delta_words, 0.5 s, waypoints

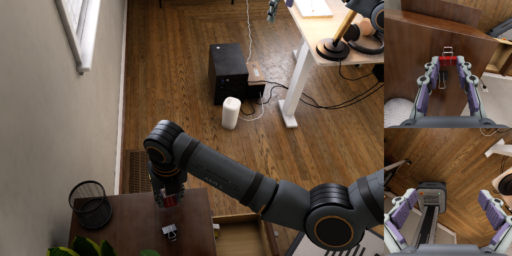R 291 599 971, 0 100 0, 63 0 77, 106. L -52 733 376, -1 100 0, 95 1 31, 31. Camera 1614, 0 78 63, 100 0 0

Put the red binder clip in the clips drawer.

R right 0 tipaway 0 L right 133 down 2 away 2 cw 7 tipright 1 close 6
